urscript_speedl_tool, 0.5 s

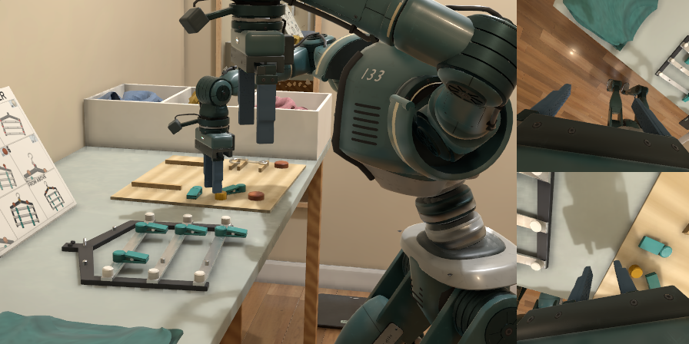R -92 494 1813, 0 100 0, -40 0 92, 39. L 0 210 1069, 0 100 0, -20 0 98, 110. Base. Camera 556, 0 25 97, 100 -2 0

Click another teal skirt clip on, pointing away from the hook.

speedl(in_tool([-0.169, 0.158, 0.004, -0.01, 0.00, -0.28]), a=5) # right
rq_move(164) # right
speedl(in_tool([0.000, 0.000, 0.000, 0.00, 0.00, 0.00]), a=5) # left
rq_move(0) # left
set_base([0.000, 0.000, 0.000])
